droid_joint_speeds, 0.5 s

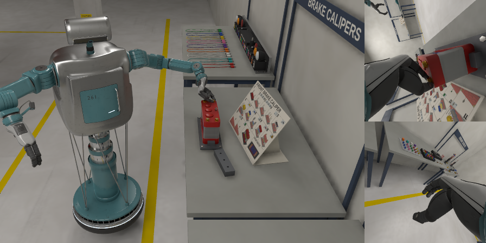R joints 93 62 -60 86 78 -79 11, 578 -392 318, 0 0 -100, 98 17 0, 59, tips 15 10 125, 24 84 125, 6 84 125. L joints 127 141 -114 106 121 -50 -132, 296 602 162, 73 41 -54, -49 87 0, 3, tips 16 -34 123, 16 -59 125, 6 -44 67. Torso joints 299. Base. Camera 1670 -416 1074, -73 43 -53, 50 86 1

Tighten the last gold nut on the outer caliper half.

[0.00, 0.00, 0.00, 0.00, 0.00, 0.00, 0.00, 0.39, 0.000, 0.000, 0.000, 0.000, 0.000, 0.000, 0.000, 0.000, 0.000, 0.22, -0.35, -0.06, -0.67, 0.30, -0.87, -0.60, 1.00, 0.003, -0.014, -0.012, 0.004, 0.014, -0.014, 0.000, -0.002, -0.008, 0.000, 0.000, 0.000, 0.000]
